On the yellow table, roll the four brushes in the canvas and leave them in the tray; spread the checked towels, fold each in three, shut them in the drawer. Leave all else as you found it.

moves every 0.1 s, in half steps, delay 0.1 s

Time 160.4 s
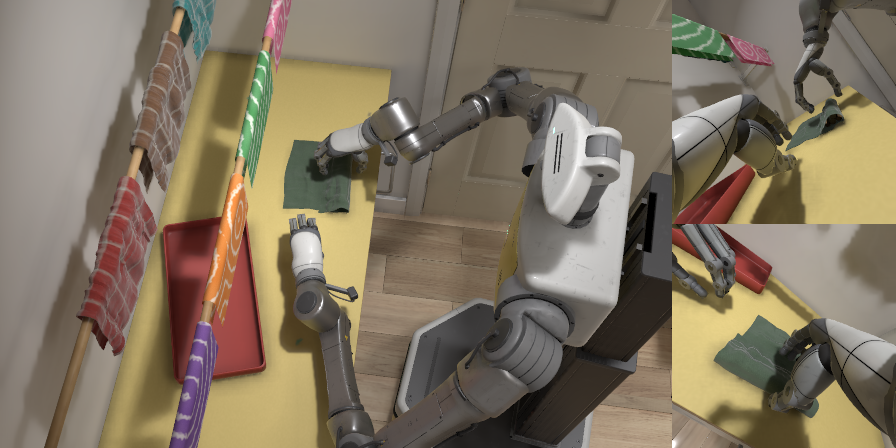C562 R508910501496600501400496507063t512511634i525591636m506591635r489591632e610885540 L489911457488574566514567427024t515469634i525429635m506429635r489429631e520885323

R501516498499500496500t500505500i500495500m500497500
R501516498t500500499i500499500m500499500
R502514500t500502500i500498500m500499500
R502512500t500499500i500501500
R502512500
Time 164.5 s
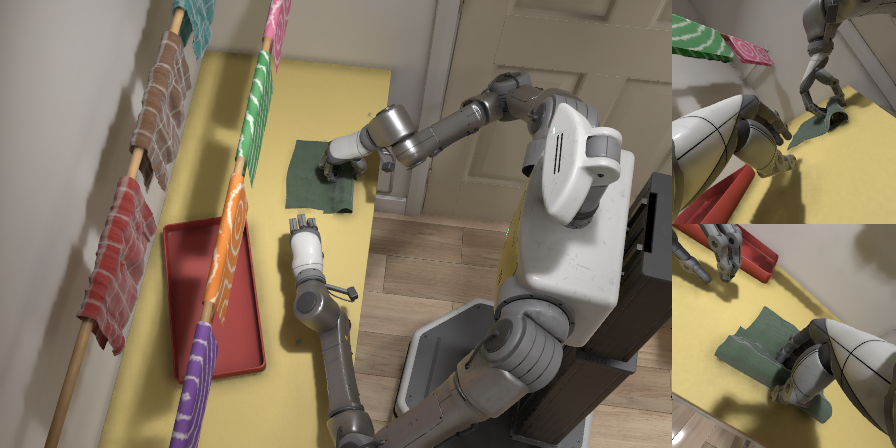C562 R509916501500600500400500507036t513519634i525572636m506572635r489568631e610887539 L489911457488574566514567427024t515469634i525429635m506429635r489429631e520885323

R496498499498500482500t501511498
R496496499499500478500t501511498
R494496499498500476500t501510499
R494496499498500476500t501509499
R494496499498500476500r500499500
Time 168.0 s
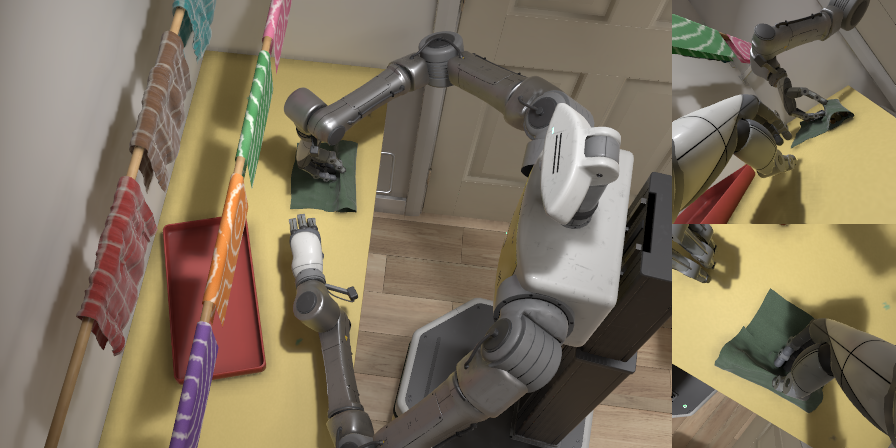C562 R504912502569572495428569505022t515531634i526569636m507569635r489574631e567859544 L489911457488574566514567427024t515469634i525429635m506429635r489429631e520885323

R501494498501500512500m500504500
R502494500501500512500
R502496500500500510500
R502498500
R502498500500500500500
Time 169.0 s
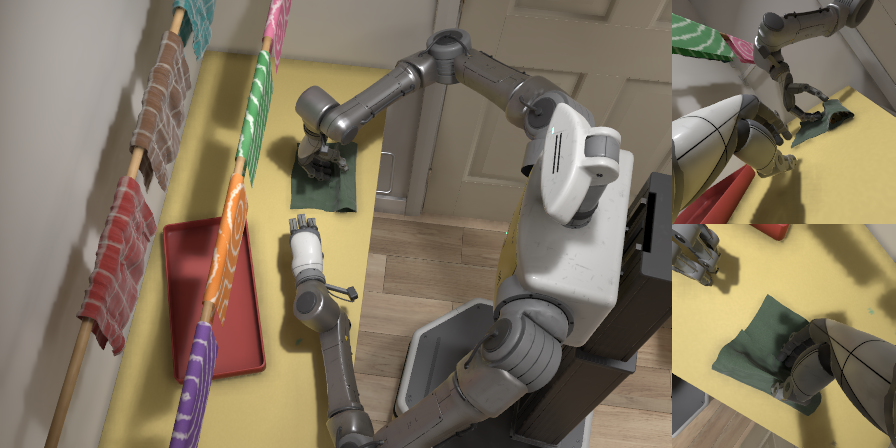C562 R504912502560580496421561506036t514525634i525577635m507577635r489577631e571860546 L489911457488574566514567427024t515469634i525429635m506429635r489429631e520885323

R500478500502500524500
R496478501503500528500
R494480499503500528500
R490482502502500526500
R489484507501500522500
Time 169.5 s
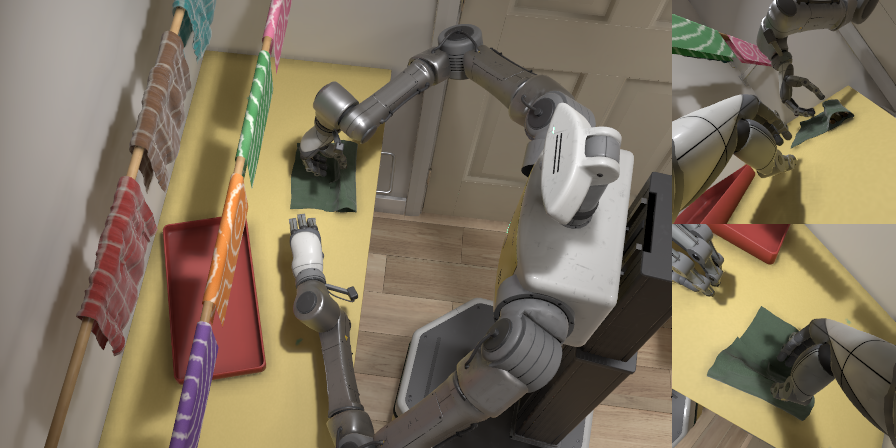C562 R502907502542591498410542507036t514525634i525577635m507577635r489577631e578860550 L489911457488574566514567427024t515469634i525429635m506429635r489429631e520885323

R487484513501500520500
R483486523501500520500
R477486532501500520500
R474488539502500518500
R472488546502500518500e517490510
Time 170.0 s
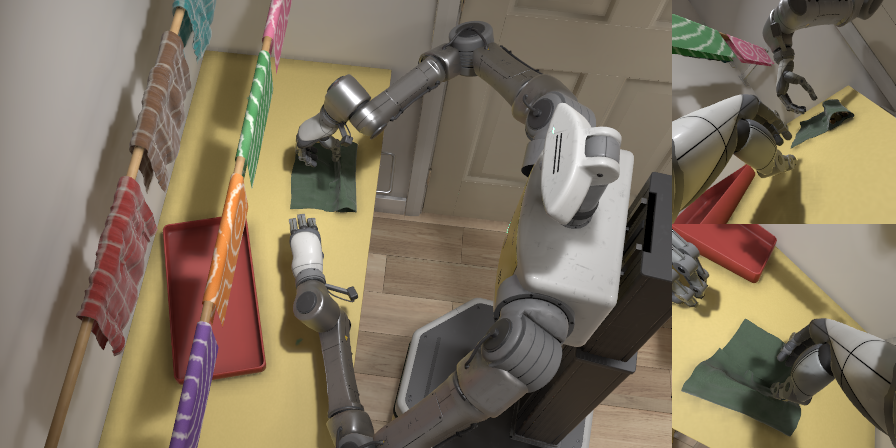C562 R496904507524597498403524507036t514525634i525577635m507577635r489577631e584860552 L489911457488574566514567427024t515469634i525429635m506429635r489429631e520885323

R469490551503500520500e519490512
R472492548502500518500
R478494538501500514500
R485494524
hold
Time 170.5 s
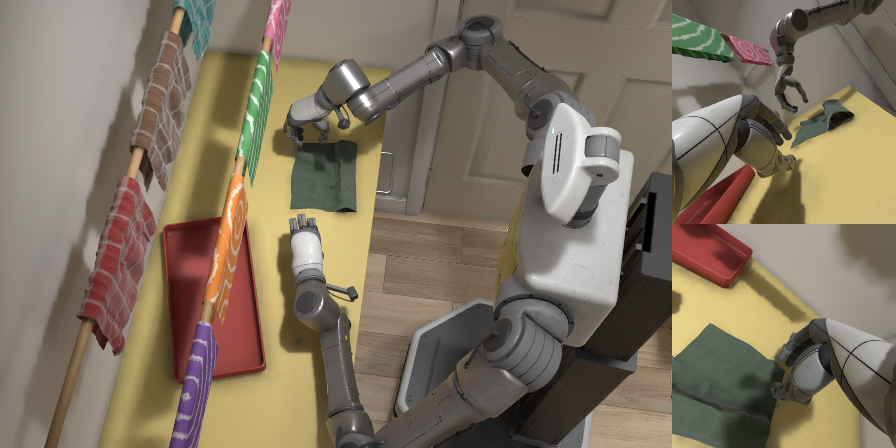C562 R488902519510600500401510507036t514525634i525577635m507577635r489577631e589858555 L489911458488575566514567427024t515469634i525429635m506429635r489429631e520885323

R500498500500500502500
hold
hold
Rt500501500 L502498500t500501500i500499500r500499500
Rr500499500 L501494504498494499500t499504500i500496500m500496500r500496500
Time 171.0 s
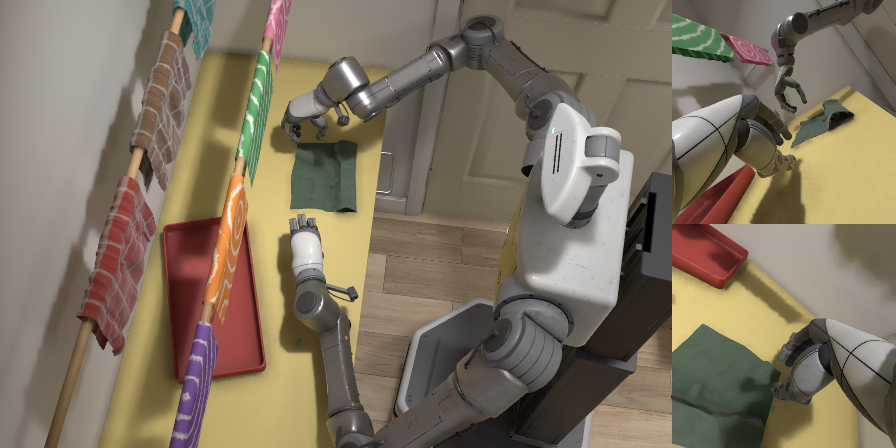C562 R487902520508600500401508507036t514525634i525577635m507577635r489577631e590858555 L489911457488574566514567427024t515469634i525429635m506429635r489429631e520885323

R500500500t500506499i500498500m500499500 L500488508495490497500r500496500
R498502500499498502500t500501500i500499500 L499480515491484496500i500497500
R498504500499496502500t500502500 L496476519486478495500
R498504500499494502500t500498500i500499500m500499500 L497474521486474493500r500499500
R498504500499494502500t500499500 L497476521486474493500
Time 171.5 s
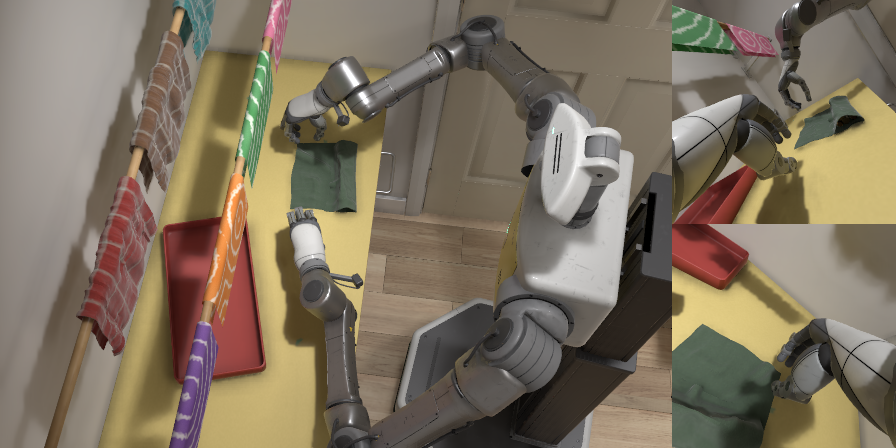C562 R487903520507600499400507506032t515527634i525576635m507576635r489576631e590858555 L488908460483579559524561425032t515473634i525425635m506425635r489425631e516883326

R498504500499496502500 L499480523484476494500e465476543
R500504500499496502500 L497484523484476494500e466478549
R498504500499494502500 L497488523486474493500e474486554
R498504500 L497492523487474491500e480494556
R498504500500496502500 L495494522487476489500
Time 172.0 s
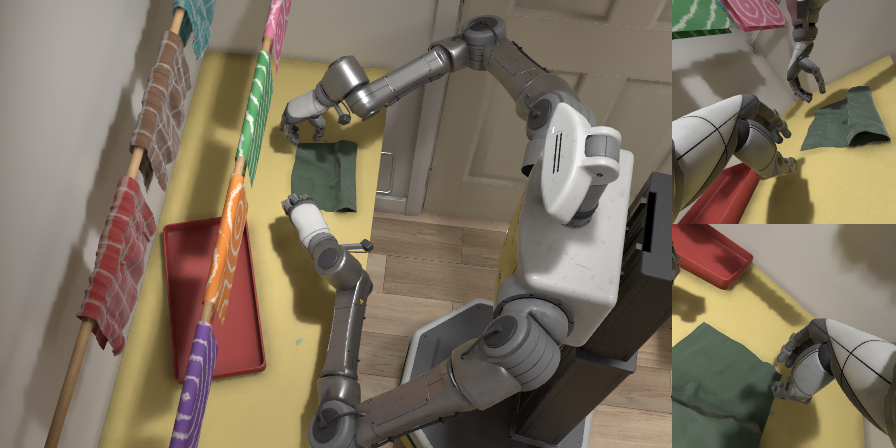C562 R486905521506600498400506501032t515527634i525575635m507575635r489576631e591858555 L486904466477587544545549425032t515473634i525425635m506425635r489424631e509878337

R498504499499496502500 L495496522489476488500
R498504500499494502500 L495496524491476488500
R498502500499494502500 L497498523490476486500
R498502500 L495498524489476486500
R498504500499496502500 L495498524490476486500
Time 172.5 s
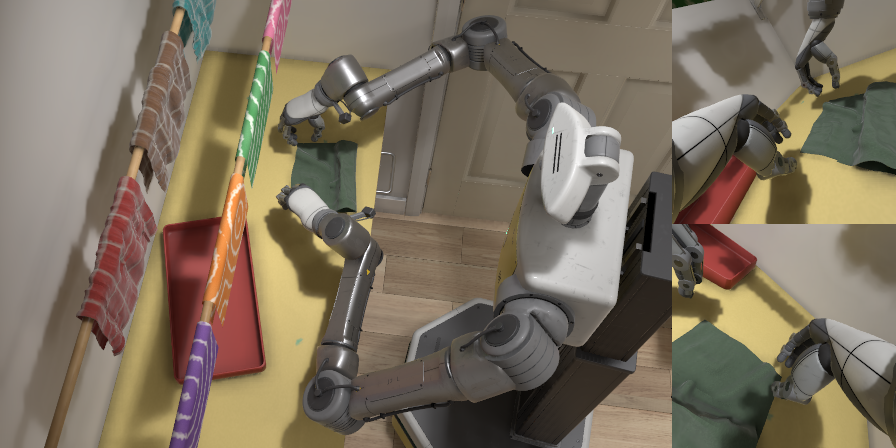C562 R485906522504600497400504496032t515527634i525575635m507575635r489576631e591859555 L485904472480593530566536433032t515473634i525425635m506425635r489424631e506878352

R498504499499496502500 L495498524490478486500
R498504500499496502500 L495500524490478486500
R498504499500494502500 L495504524490476486500e501490564
R498504500500494502500 L495504524490476486500
R498502499499496502500 L495506524489476486500
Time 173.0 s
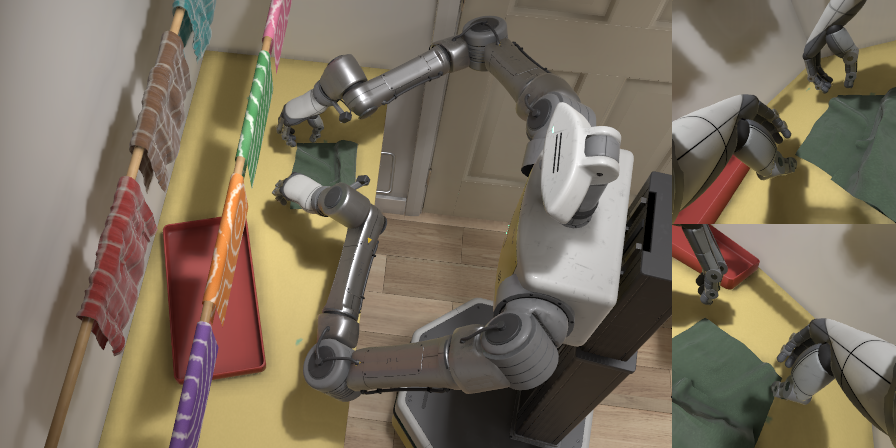C562 R484908522503600497400502492032t515527634i525575635m507575635r489576631e592859555 L484905478488598518582520446032t515473634i525425635m506425635r489424631e506877367

R500504500499496502500 L495508524489476486500
R498504500499496502500 L495510524491476488500
R498504500499496502500 L495512524491476488500
R498502499499496502500 L496512519493482489500
R500500498 L497508513494486493500
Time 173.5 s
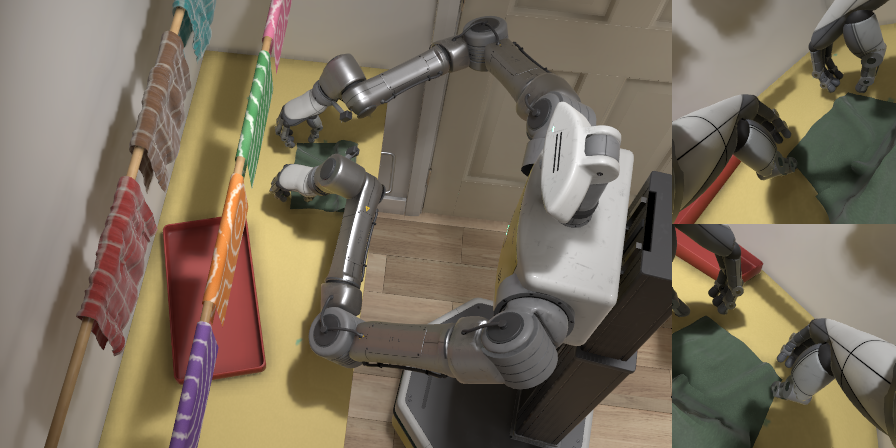C562 R483909523501600495401500488032t515527634i525575635m507575635r489576631e592859555 L483908484498600508593504464032t515473634i525425635m506425635r489424631e509875383

L499504504497492497500
hold
hold
R501504498 L501502498
R503510495 L502508500
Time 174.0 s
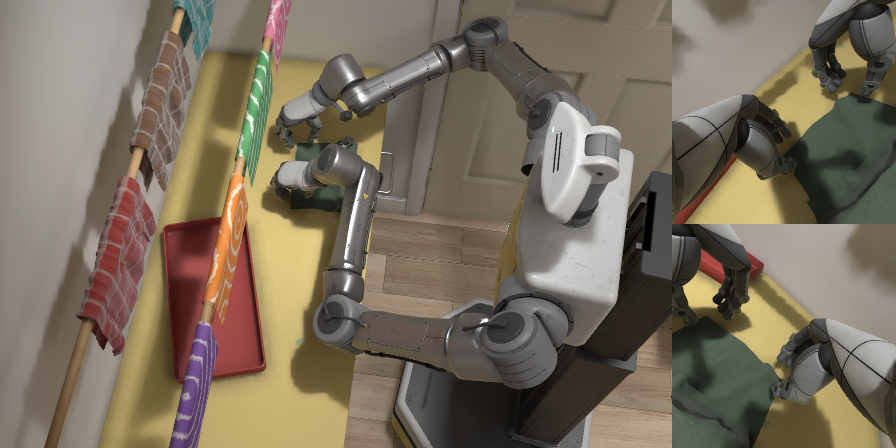C562 R483910523500600495401500487032t515527634i525575635m507575635r489576631e592859555 L482910486502600505596500470032t515473634i525425635m506425635r489424631e511875388

R503516495 L502516500
R503518495 L502520500
R502522493 L501522498
R502522493 L502522500
R503516495 L502518500
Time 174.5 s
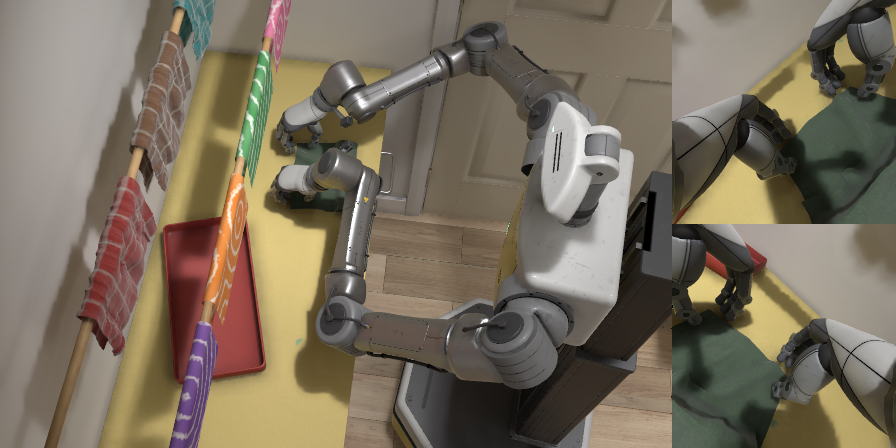C562 R483915522501600495401500487032t515527634i525575635m507575635r489576631e593862554 L482915487502600505595500470032t515473634i525425635m506425635r489424631e512876388

R503510495 L502512500
Le496496501
L503500497
R501500498500498500500
hold
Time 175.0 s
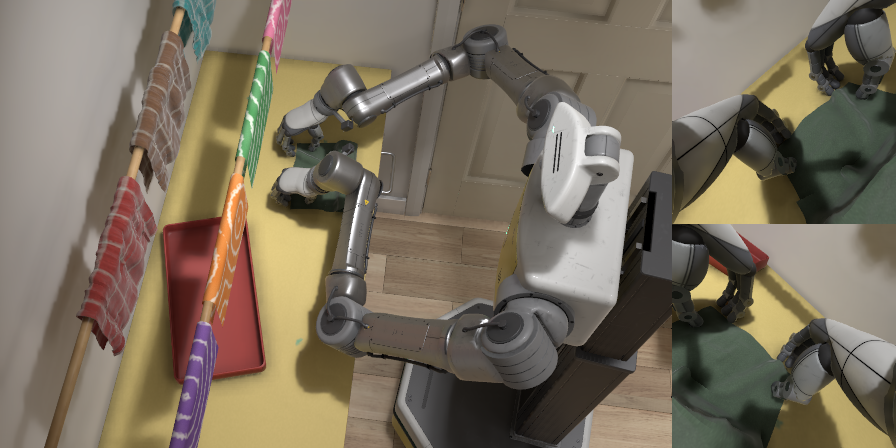C562 R483917521500600495401500487032t515527634i525575635m506575635r489576631e593864553 L483918487501600505595500470032t515473634i525425635m506425635r489424631e512877388

hold
R504500499t500501500i500499500m500499500r500499500 L501498498t500498500i500501500m500502500r500502500
R506500499t501504500i500496500m500496500r500495500 L505498497t501495500i500504500m500505500r500505500
R508500498 L507498496r500505500
R508500500i500496500m500496500r500495500 L507498496t501496500i500505500m500505500r500505500
R508500500t500503500i500496500m500496500r500495500 L507498496t501496500i500505500m500505500r500505500
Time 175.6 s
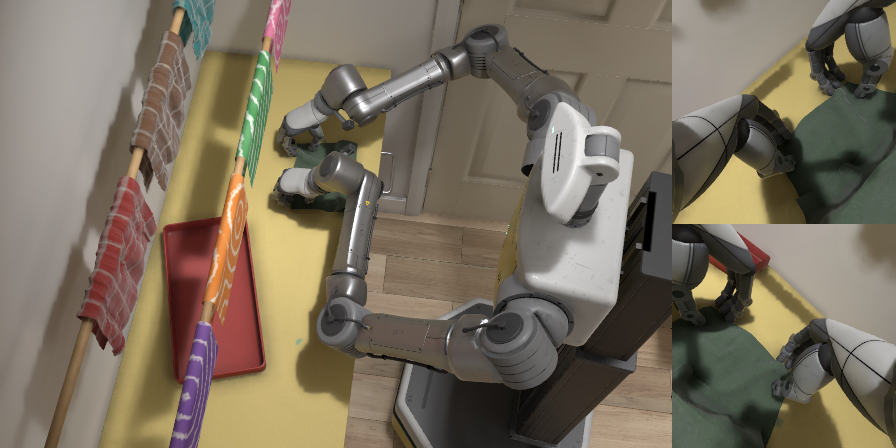C562 R484917521500600495401500486026t515529634i525572635m506572635r489572631e593864553 L483918487502600505595500470025t515470634i525428635m506429635r489428632e512877387

R508500498i500496500r500495500 L507498496i500505500m500505500r500505500
R508500498t500502500i500496500m500496500r500495500 L507498496t501496500i500505500m500505500r500506500
R508500500t500502500i500496500m500496500r500495500 L507498496t501496500i500505500m500505500r500506500
R508500500t500502501i500496501m500496501r500495500 L505498497i500505500m500505500r500506500
R508498500t500502501i500496500m500496501r500495500 L505498497t501496500i500505500m500505500r500506500
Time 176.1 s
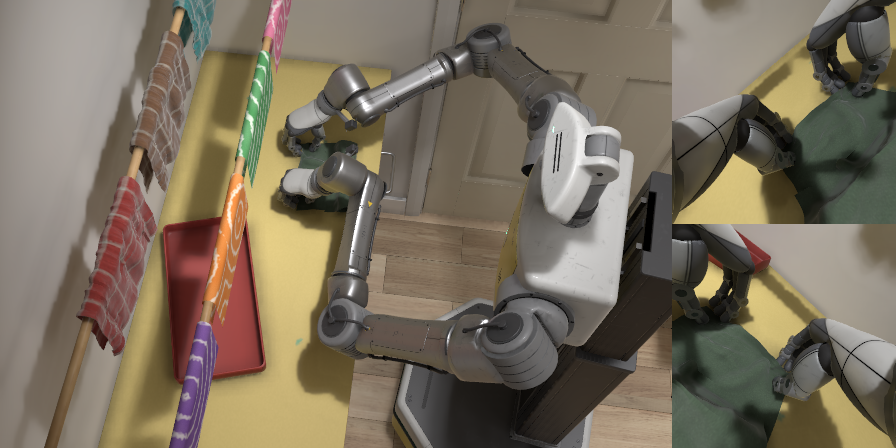C562 R485917521500600495401500486016t516534634i525566635m506566635r489565631e595863554 L485917486501600505595500470012t516464634i525436635m506436636r489436632e513878387

R508500500t500503501i500494500m500496501r500495500 L507498496t501496500i500505500m500505500r500506500
R508500500t501505500i500493499m500495500r500495500 L507498496i500505500m500505500r500506500
Rt501505500m500495500r500495500 Lt501496501i500506500m500506500r500506500
Rt501505500i500495500m500495500r500495500 Li500506500m500506500r500505500
Rt501505500i500496500m500495500r500495500 L501498498t501495500i500506499m500505500
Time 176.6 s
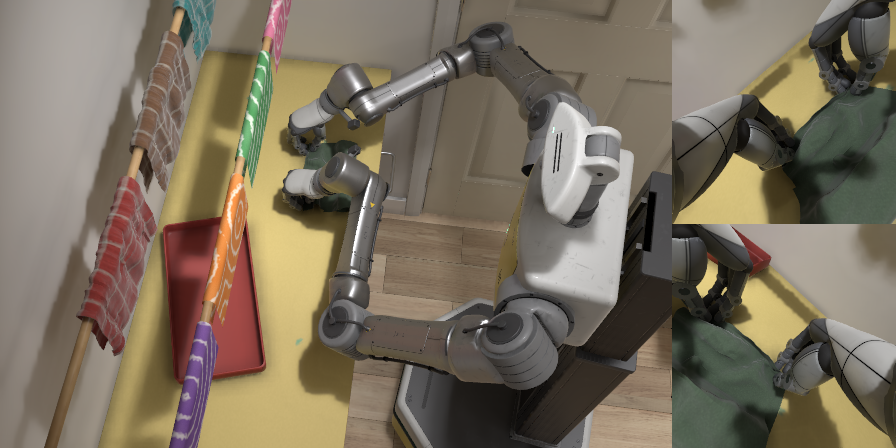C562 R487917522500600495401500486003t517539634i525558635m506559635r489557631e596863554 L486917486501600505595500470000t517459634i525443636m506444636r489446632e513879387

Rt501505500i500495500m500495500r500496500 Lt501494500
Rt501506500i500495499m500495500 Lt501492499
Rt501507500m500495500 Lt502486495i498507497m500504497
Rt501509498i498496499m500497499 Lt503476490i496513495m500507496
Rt503521493i496489496m499493497 Lt504468485i494518492m499510495
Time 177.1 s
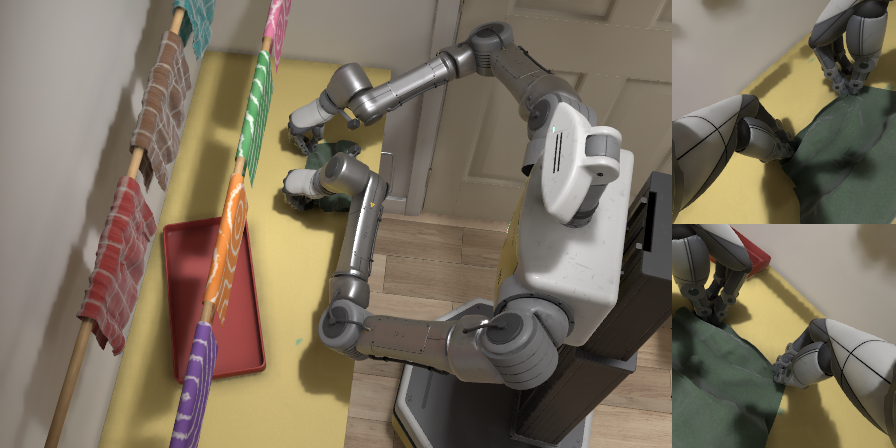C562 R487917522500600495401499486000t517542636i526554636m507555636r489552631e596863554 L486917486501600505595500470000t517455636i526446636m506448636r489449632e513879387

Rt504532486i495483492m499489494 Lt504470486
Rt504535484i495481491m499488494 Lt503471486m499509495
Rt504534484 Lt503472487
Rt504534484 Lt503472487
Rt504534484 Lt503472487
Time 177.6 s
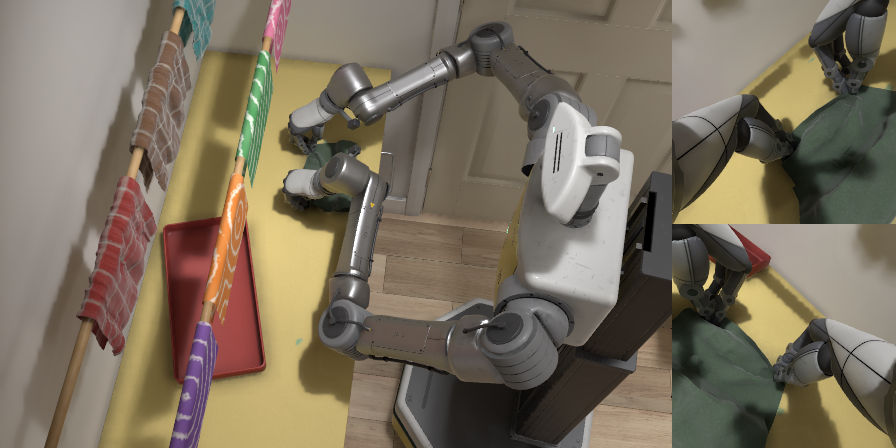C562 R487917522500600495401499486000t517544636i525554636m507555636r489552631e596863554 L486917486502600505595500470000t518452634i526446636m507452634r489449632e513879387

Rt504533485 Lt503472487
Rt504533485 Lt503472487
Rt504533485 Lt503472487
Rt504533485 Lt503472487
Rt504533485 Lt503472487
Rt504533485 Lt503472487
Rt504533485 Lt503473487
Rt504533485 Lt503473487
Rt504533485 Lt503473487
Rt504533485 Lt503472487
Rt504533485 Lt503472487
Rt504533485 Lt503473487
Rt504533485 Lt503473487
Rt504533485 Lt503473487
Rt504533485 Lt503472487
Rt504533485 Lt503473487
Rt504533485 Lt503473487
Rt504533485 Lt503473487
Rt504533485 Lt503473487
Rt504533485 Lt503473487
Rt504533485 Lt503473487
Rt504533485 Lt503473487
Rt504533485 Lt503473487
Rt504533485 Lt503473487
Rt504533485 Lt503473487
Rt504533485 Lt503473487
Rt504533485 Lt503473487
Rt504533485 Lt503473487
Rt504533485 Lt503473487
Rt504533485 Lt503473487
Rt504533485 Lt503473487
Rt504533485 Lt503473487
Rt504533485 Lt503473487
Rt504533485 Lt503473487
Rt504533485 Lt503473487
Rt504533485 Lt503473487
Rt504533485 Lt503473487
Rt504533485 Lt503473487
Rt504533485 Lt503473487
Rt504533485 Lt503473487
Rt504533485 Lt503473487
Rt504533485 Lt503473487
Rt504533485 Lt503473487
Rt504533485 Lt503473487
Rt504533485 Lt503473487
Rt504533485 Lt503473487
Rt504533485 Lt503473487
Rt504533485 Lt503473487
Rt504533485 Lt503473487
Rt504533485 Lt503473487
Rt504533485 Lt503473487
Rt504533485 Lt503473487
Rt504533485 Lt503473487
Rt504533485 Lt503473487
Rt504533485 Lt503473487
Rt504533485 Lt503473487
Rt504533485 Lt503473487
Rt504533485 Lt503473487
Rt504533485 Lt503473487
Rt504533485 Lt503473487
Rt504533485 Lt503473487
Rt504533485 Lt503473487
Rt504533485 Lt503473487
Rt504533485 Lt503473487
Rt504533485 Lt503473487
Rt504533485 Lt503473487
Rt504533485 Lt503473487
Rt504533485 Lt503473487
Rt504533485 Lt503473487
Rt504533485 Lt503473487
Rt504533485 Lt503473487
Rt504533485 Lt503473487
Rt504533485 Lt503473487
Rt504533485 Lt503473487
Rt504533485 Lt503473487
Rt504533485 Lt503473487
Rt504533485 Lt503473487
Rt504533485 Lt503473487
Rt504533485 Lt503473487
Rt504533485 Lt503473487
Rt504533485 Lt503473487
Rt504533485 Lt503473487
Rt504533485 Lt503473487
Rt504533485 Lt503473487
Rt504533485 Lt503473487
Rt504533485 Lt503473487
Rt504533485 Lt503473487
Rt504533485 Lt503473487
Rt504533485 Lt502478489i495513494m499502498r500497500
Rt504533485 L500496498t499497497i498500499m500489501r500492500
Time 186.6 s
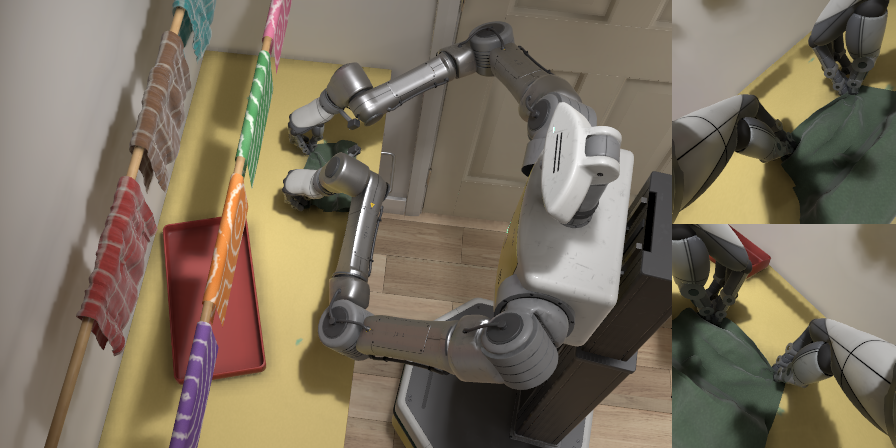C562 R487917522500600495401499486000t517544636i526554636m507555636r489552631e596863554 L486917486502600505595500470000t518452634i526446636m507452634r489449632e513879387

Rt504533485 L500492498500500502500t497518500i501485500m501476502r500482500
Rt504533485 L500490498t496522501i501482500m500478502r500479500
Rt504533485 L500490498500500502500t496522501i501485500m499485501
Rt504533485 L498492499500500502500t498511500i499490500m499491500r500491500
Rt504533485 L496494501i499496499m500495500
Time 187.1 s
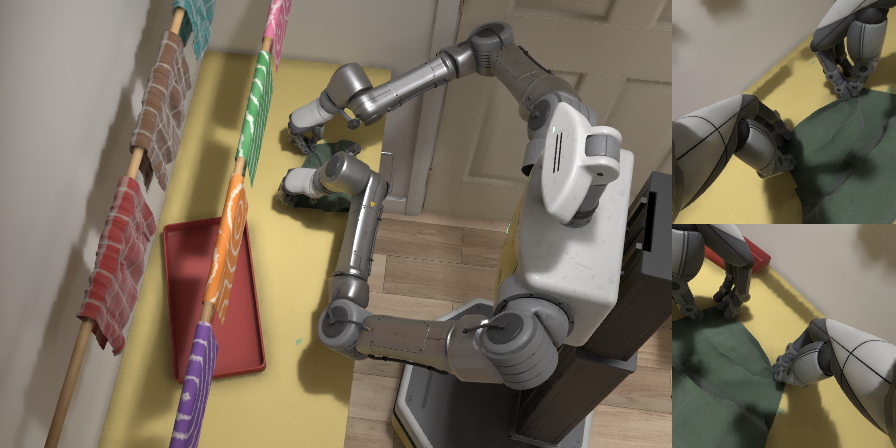C562 R487917522500600495401499486000t517544636i526554636m507555636r489552631e596863554 L486916486500600505595501470029t515473634i526427636m506429635r489426632e513878387

Rt504533485 L496498501500500502500
Rt504533485 L496498501m500499500
Rt504533485 L496498499
Rt504533485 L494498501
Rt504533485
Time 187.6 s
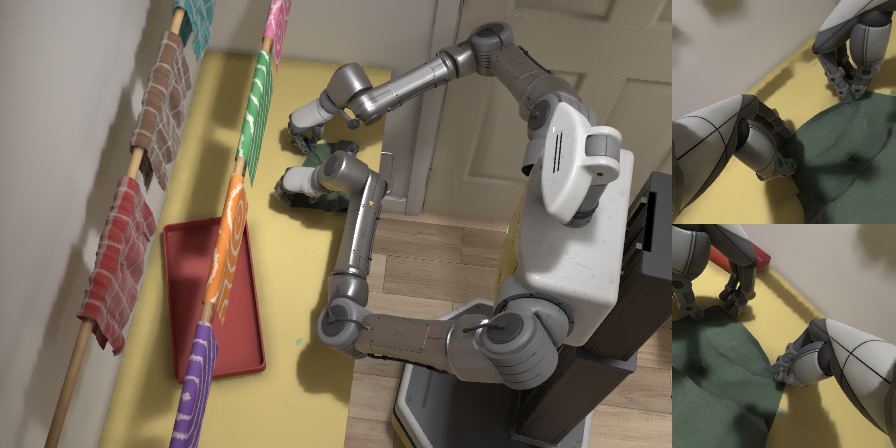C562 R487917522500600495401499486000t517544636i526554636m507555636r489552631e596863554 L484916486499600505595502470035t514475634i525424635m506424635r489423632e512878387

Rt504533485 L498498500
Rt504533485
Rt504533485
Rt504533485
Rt504533485
Rt504533485 L501500498
Rt504533485 L501506498
Rt504533485 L501510498
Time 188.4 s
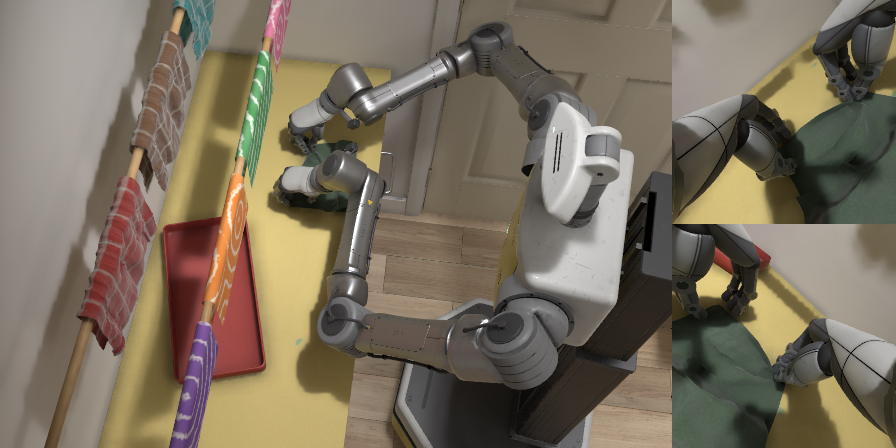C562 R487917522500600495401500486000t517544636i526554636m507555636r489552631e596863554 L484916487499600505595502470035t514475634i525424635m506424635r489423632e512877388

Rt504533485 L501510498
Rt504533485 L501508498
Rt504533485
Rt504533485
Rt504533485 L500502498
Rt504533485
Rt504533485
Rt504533485 Lm500501500r500501500
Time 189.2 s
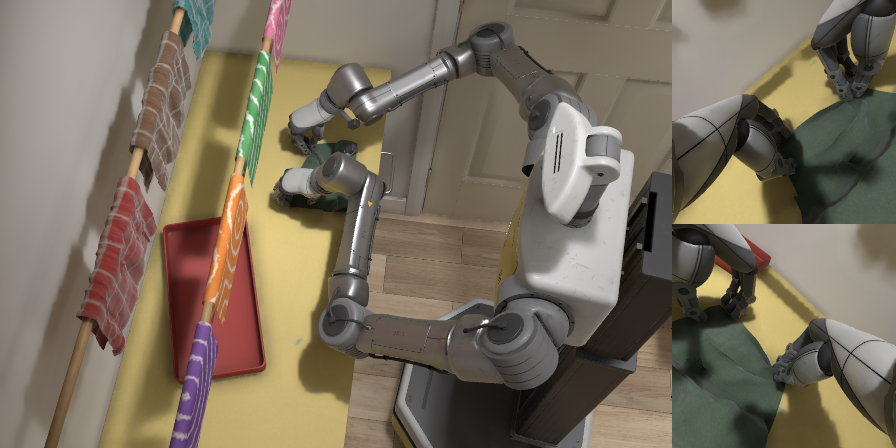C562 R487917522500600495401500486000t517544636i526554636m507555636r489552631e596863554 L484918487499600505595502470035t514475634i525424635m506424635r489423632e513878387

Rt504533485 L501502498t501497500i500503500m500504500r500505500
Rt504533485 L503502497t501495500i500504500m500505500r500506500
Rt504533485 L505502497i500504500m500505500r500506500
Rt504533485 L507502496t501496500i500504500m500505500r500506500
Rt504533485 L507502496t501496500i500504500m500505500r500506500
Rt504533485 L507502496i500504500m500505500r500506500
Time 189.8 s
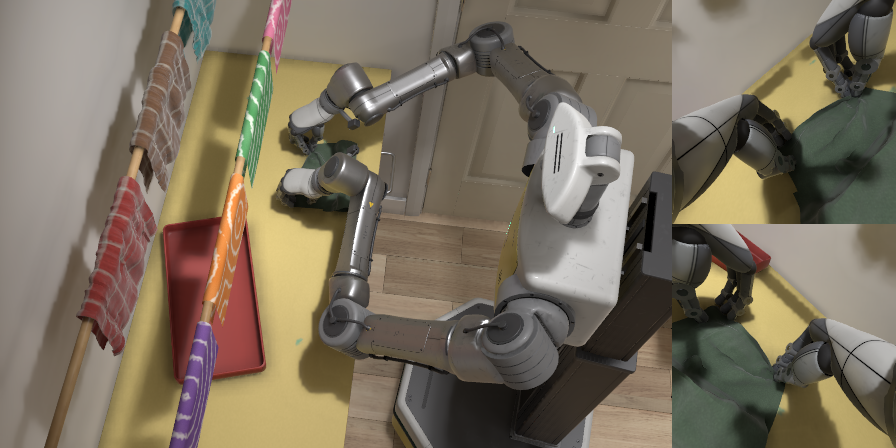C562 R487917522500600495401500486000t517544636i526554636m507555636r489552631e596863554 L485918486499600505595502470024t515470634i525429635m506431635r489432632e513878387

Rt504533485 L505502497t500497500i500505500m500505500r500506499
Rt504533485 L505502497t500497500i500504500m500505500r500506499
Rt504533485 L507502496t500497501i500505500m500505500r500506500
Rt504533485 L507502496t500497501i500505500m500505500
Rt504533485 L507502496t501497500i500505500m500505500r500505500
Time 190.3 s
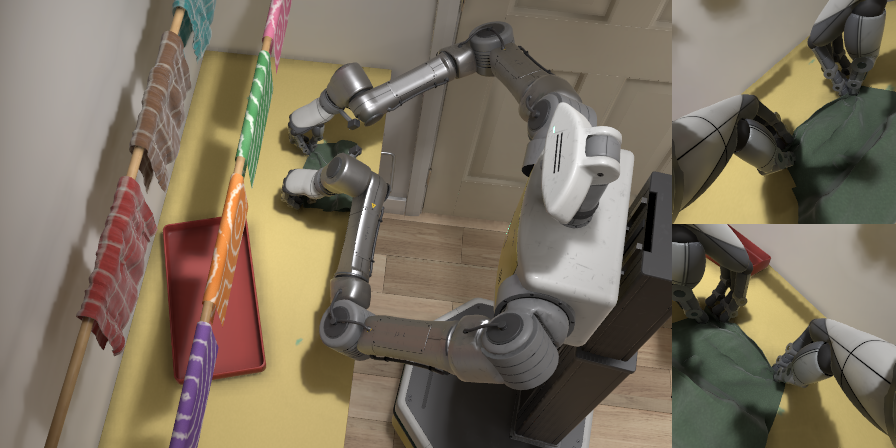C562 R487917522500600495401500486000t517544636i526554636m507555636r489552631e596863554 L486918486499600505595502470011t516464634i525436635m506439635r489441631e514879387

Rt504533485 L505502497t501496500i500505500m500505500r500506500
Rt504533485 L505502497t501496500i500505500m500505500
Rt504533485 L507502496i500505500m500505500r500504500
Rt504533485 Lt501496500i499506500m500505500
Rt504533485 Lt501495500i499506499
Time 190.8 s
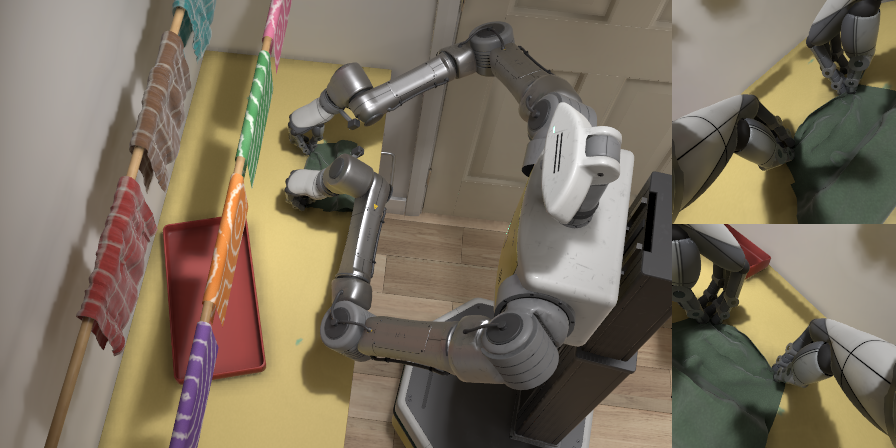C562 R487917522500600495401500486000t517544636i526554636m507555636r489552631e596863554 L487918486499600505595503470000t517459634i525443636m506446636r489448632e514880387

Rt504533485
Rt504533485 Lt501493500i500503499
Rt504533485 L503504497t501492497i499503499m500503498
Rt504533485 Lt502481493i498509497m499507497
Rt504533485 Lt504471487i496515494m499511495
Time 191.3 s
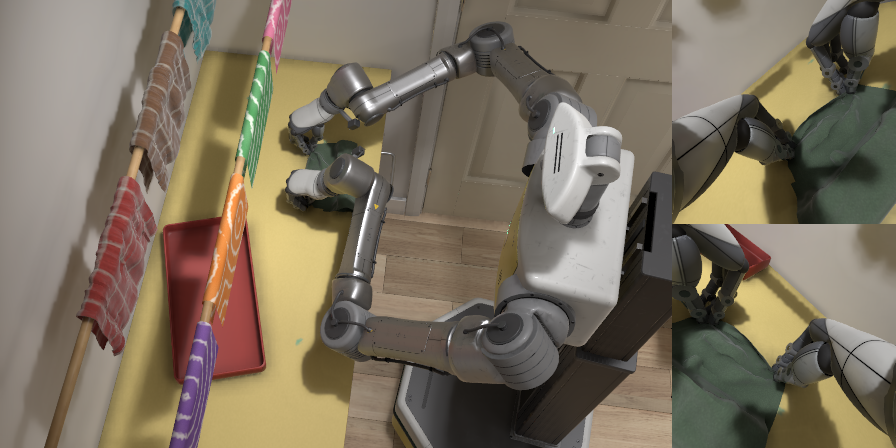C562 R487917522500600495401500486000t517544636i526554636m507555636r489552631e596863554 L487917485499600505595503470000t517457635i525448635m507446636r489449632e514880387

Rt504533485 Lt504469486i496515493m499512495
Rt504533485 Lt504470486
Rt504533485 Lt504470486i497517492m499511494
Rt504533485 Lt504470486
Rt504533485 Lt504470486
Rt504533485 Lt504471486
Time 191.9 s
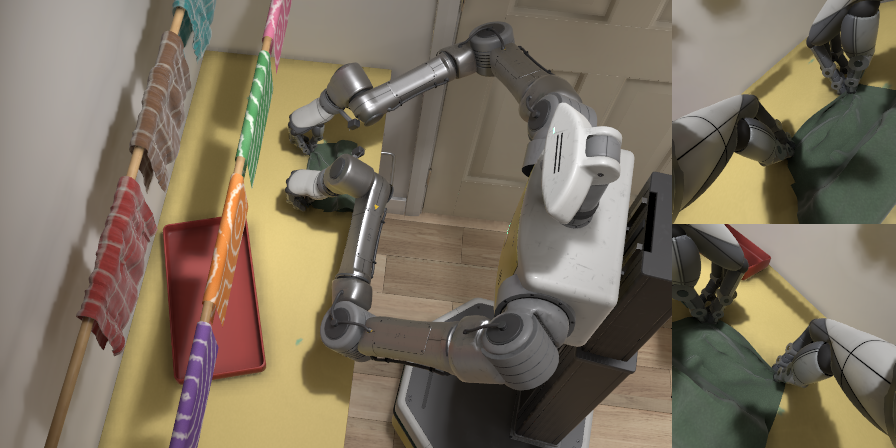C562 R487917522500600495401500486000t517544636i526554636m507555636r489552631e596863554 L487917485499600505595503470000t518455635i525448635m508447636r489449632e514880386

R503500497t504533485 L502502500t504471486
R503498497t504533485 L504498499t503471486
R505492497t504533485 L506492499t503471486e496494499
R505486497t504533485 L505486497t503471486e494492499
R505482497t504533485 L505480497t503471486e494492501
R505480497t504533485 L505480497t503471486
R506482499t504533485 L505482497t503471486
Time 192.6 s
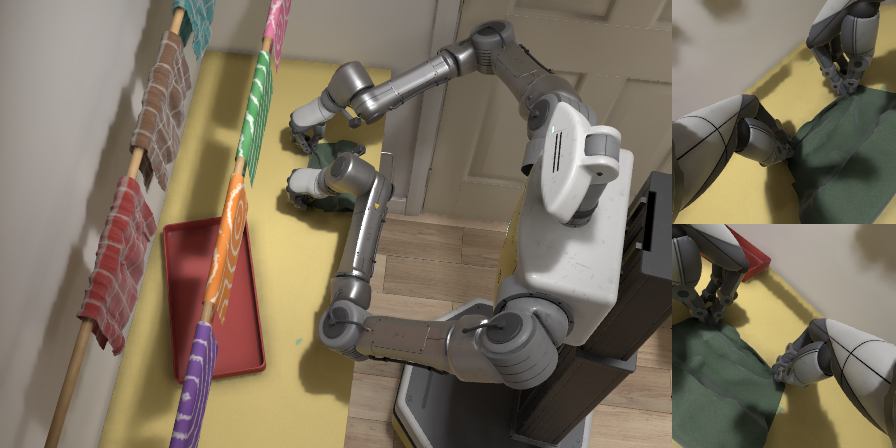C562 R488915522500600495401500486000t517544636i526554636m507555636r489552631e597862555 L488915485499600505595502470000t518455634i525448635m508446636r489449632e513879386

R506486499t504533485 L505486497t503471486
Rt504533485 Lt503471486
R501496498t504533485 Lt503471486
Rt504533485 Lt503471486
Rt504533485 Lt503471486
Rt504533485 Lt503471487
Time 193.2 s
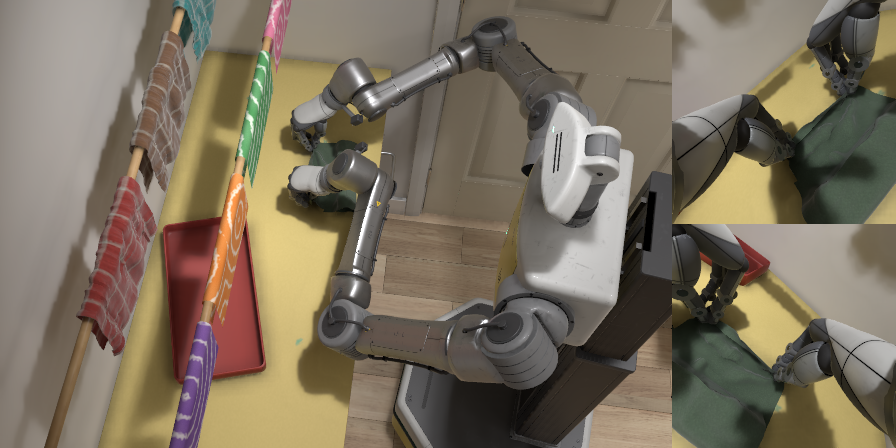C562 R489912522500600495401500486000t517544636i526554636m507555636r489552631e597860556 L489913485499600505595502470000t518455634i525448635m508446636r489449632e513878387

Rt504533485 Lt503471487
Rt504533485 L501496498t503471486
R505494497501502504500t504533485 L503492497503502503500t503471486
R509488496502504510500t504533485 L510488498504502507500t503471486
R518482496502506516500t504533485 L518482496506504515500t503471486
R526478496501508522500t504533485 L523476494507506521500t503471486
R530478495502508526500t504533485 L525476494508508523500t503471486
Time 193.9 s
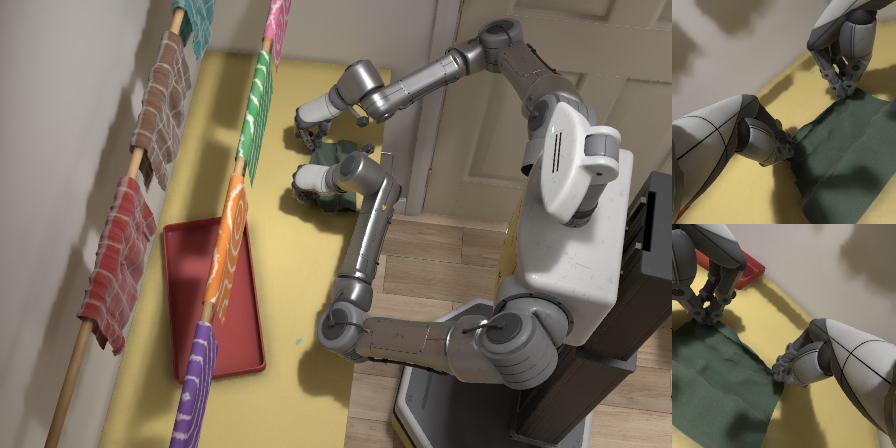C562 R490910521492600496401492490000t517544636i526554636m507555636r489552631e602862556 L491910485492599509594510468000t518455634i525448635m508446636r489449632e513879386

R531478493505508528500t504533485 L528478495509508522500t503471486
R531482493502508526500t504533485 L530482495509508520500t503471486
R533486492502506524500t504533485 L529486493509506520500t503471486e499502488
R534488494501504522500t504533485 L531490493509506520500t503471486
R535490494501502522500t504533485 L533490492509506519500t503471487
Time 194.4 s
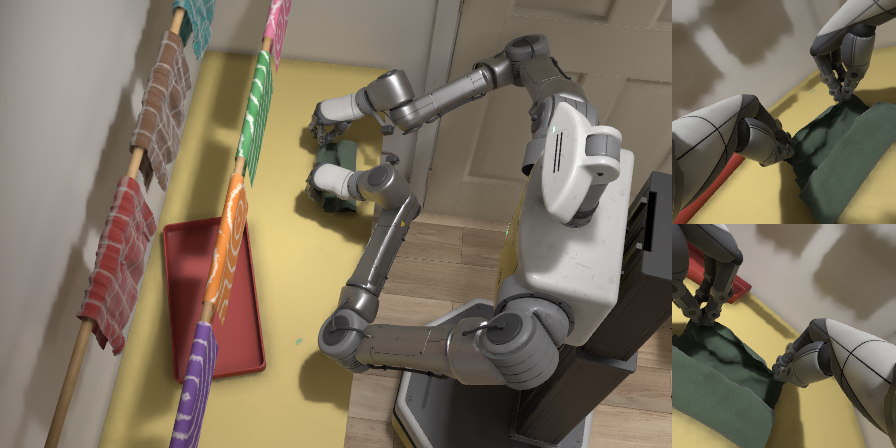C562 R497905520469595499405469496000t517544636i526554636m507555636r489552631e618870552 L497905484473595517588531464000t518456634i525448635m508446636r489449631e513881382

R535492494499502521500t504533485 L537492493508506517500t503471487
R535494494499502521500t504533485 L537494493506506517500t503471486
R536496496499502521500t504533485 L535498492509506519500t504470486
R536500496501500520500t504533485 L533502492508506517500t504470486e502508493
R535506494500500518500t504533485 L533506492508504517500t504470486e505508495
